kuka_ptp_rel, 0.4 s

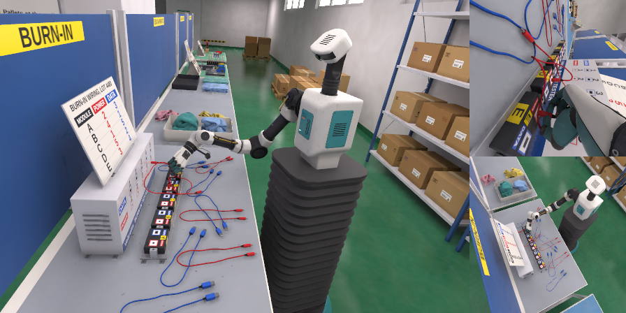R joints 18 22 92 52 -61 -93, 588 -300 905, 69 -18 -70, 25 97 0, 0, tips 18 35 106, 18 56 109, 7 44 64, -9 41 57, -21 41 52. Torso joints 402. Base. Camera 712 934 1619, -31 -84 -44, -95 31 8

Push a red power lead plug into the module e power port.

PTP_REL {A1 -0.07, A2 0.00, A3 -0.47, A4 0.23, A5 0.35, A6 -0.46}
SET_ring({ring_x -1.0, ring_y 0.7, ring_z -1.4})
